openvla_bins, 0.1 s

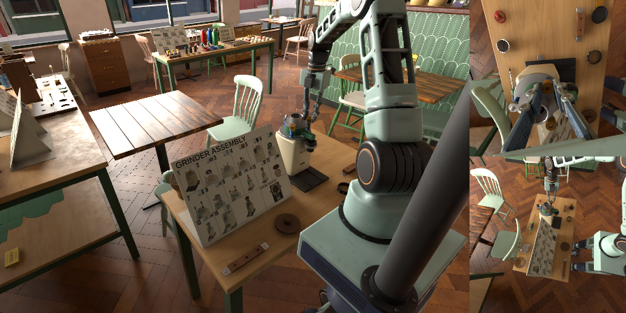R 303 -165 1058, 3 83 56, 72 37 -59, 25. Base. Camera 734, -3 -82 -57

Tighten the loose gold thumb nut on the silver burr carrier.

128 128 128 129 161 150 23 128 128 128
